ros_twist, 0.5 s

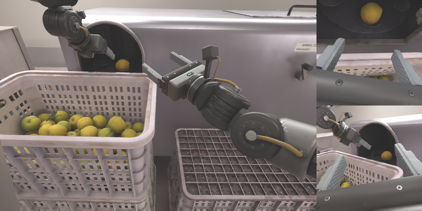R 483 183 1067, 11 98 18, 98 -14 16, 85. L 480 510 1016, 66 40 -63, 52 -86 0, 83. Camera 168 -117 1214, 60 58 -55, 71 -71 2

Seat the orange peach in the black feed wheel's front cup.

right_twist: {linear: {x: 0.000, y: 0.000, z: 0.000}, angular: {x: 0.00, y: 0.00, z: 0.00}}
right_gripper: {position: 0.085}
left_twist: {linear: {x: 0.000, y: 0.000, z: 0.000}, angular: {x: 0.00, y: 0.00, z: 0.00}}
left_gripper: {position: 0.083}
